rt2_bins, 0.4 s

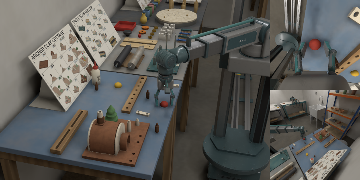R 548 -397 15, 0 0 -100, 34 -94 0, 56. Base. Camera 1973 -141 942, -83 -23 -51, -27 96 0

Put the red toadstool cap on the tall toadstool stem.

0 128 128 128 128 128 128 213 128 128 128
